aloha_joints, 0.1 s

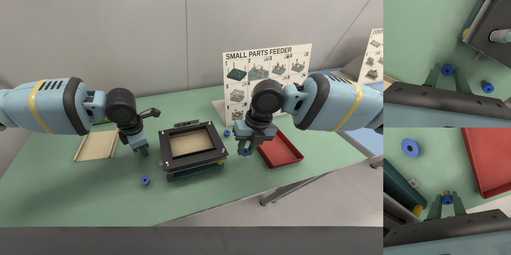R joints 115 44 -96 112 98 -87 67, 426 -188 931, -16 1 -99, 0 -100 -1, 25. L joints 121 42 -106 114 89 -77 11, 449 180 910, 1 0 -100, -87 -49 -1, 36. Torso joints 430. Base. Head 0 49. Camera 180 0 1337, 66 0 -75, 0 -100 0
[2.106, 0.732, -1.856, 1.990, 1.551, -1.347, 0.187, 0.33, 2.013, 0.769, -1.684, 1.950, 1.707, -1.526, 1.174, 0.23, 0.430, 0.000, 0.000, 0.000, -0.001, 0.848]

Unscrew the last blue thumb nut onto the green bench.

[2.105, 0.732, -1.856, 1.990, 1.551, -1.346, 0.188, 0.33, 1.969, 0.782, -1.669, 1.846, 1.875, -1.502, 1.427, 0.00, 0.431, 0.000, 0.000, 0.000, -0.001, 0.849]
